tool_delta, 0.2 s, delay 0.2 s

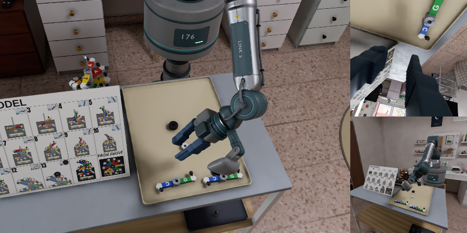R 79 821 472, -62 77 -16, 26 1 -97, 32. Base. Camera 962, 6 80 59, 100 -8 0

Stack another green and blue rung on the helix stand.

R540541550498500500500
